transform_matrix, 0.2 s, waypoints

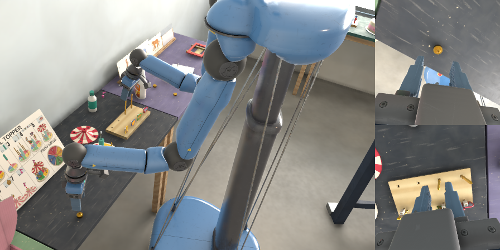R 447 -317 126, 24 -8 -97, -31 -95 0, 26. L 482 291 92, 2 -3 -100, 9 -100 3, 46. Base. Camera 162 1113 1141, -1 -78 -62, -99 -8 12
right matrix: 0.919 -0.312 0.242 0.447 -0.302 -0.950 -0.077 -0.317 0.254 -0.003 -0.967 0.126; gripper: 0.026
left matrix: 0.996 0.086 0.020 0.482 0.086 -0.996 -0.026 0.291 0.018 0.027 -0.999 0.092; gripper: 0.046
base: 0.000 0.000 0.000

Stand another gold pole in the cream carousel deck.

right matrix: 0.919 -0.312 0.242 0.450 -0.303 -0.950 -0.077 -0.318 0.253 -0.002 -0.967 0.102
